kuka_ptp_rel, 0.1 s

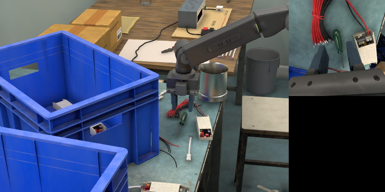R joints -19 72 42 0 66 -73, 600 151 54, 0 0 -100, -100 -3 0, 40. Camera 343 1440 767, 25 -85 -46, -96 -27 -2

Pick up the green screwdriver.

PTP_REL {A1 0.01, A2 0.04, A3 -0.05, A4 0.01, A5 0.02, A6 -0.07}
